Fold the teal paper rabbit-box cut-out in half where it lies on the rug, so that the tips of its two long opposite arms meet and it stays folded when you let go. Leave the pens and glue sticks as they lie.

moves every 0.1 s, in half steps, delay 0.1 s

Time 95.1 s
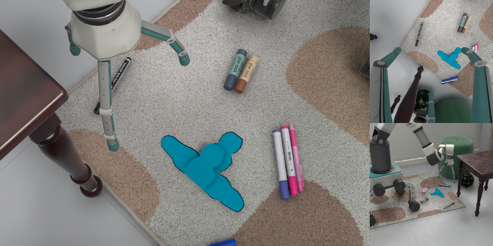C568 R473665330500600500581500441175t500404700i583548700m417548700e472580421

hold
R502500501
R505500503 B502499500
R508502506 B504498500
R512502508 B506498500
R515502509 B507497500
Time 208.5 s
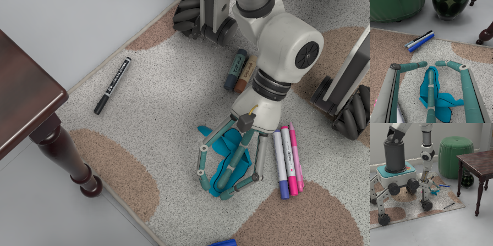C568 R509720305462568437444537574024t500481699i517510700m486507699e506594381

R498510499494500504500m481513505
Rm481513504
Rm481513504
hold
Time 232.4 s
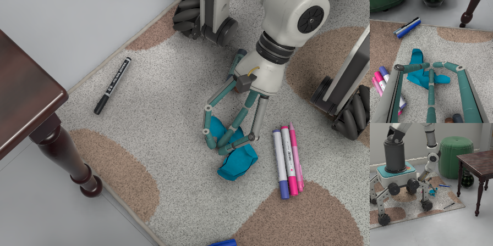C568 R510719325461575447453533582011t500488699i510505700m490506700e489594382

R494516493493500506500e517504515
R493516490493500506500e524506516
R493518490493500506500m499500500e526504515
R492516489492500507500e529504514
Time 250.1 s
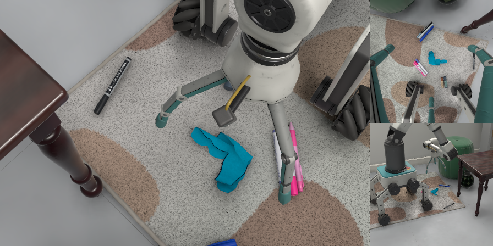C568 R515660311494599490454506588175t500387688i597556689m403556689e455583382

hold
hold
hold
hold
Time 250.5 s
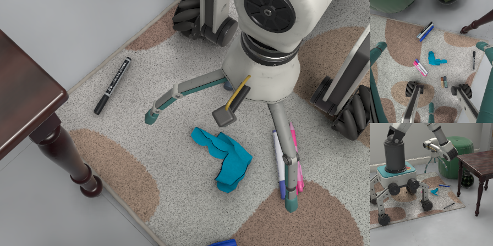C568 R515660311494599490454506588175t500376683i608562682m392562682e455583382

hold
hold
hold
hold
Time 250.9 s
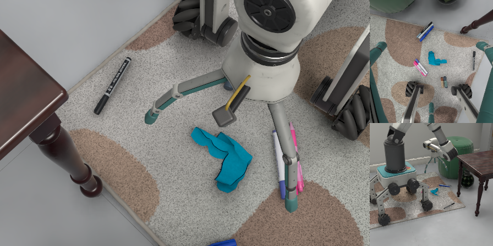C568 R515660311494599490454506588175t500376683i608562682m392562682e455583382

hold
hold
hold
hold
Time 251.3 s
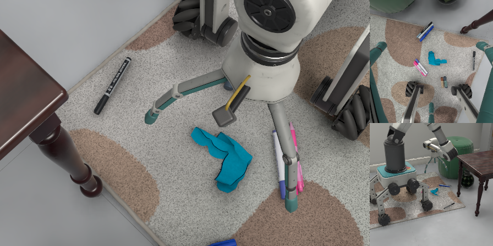C568 R515660311494599490454506588175t500376683i608562682m392562682e455583382

done
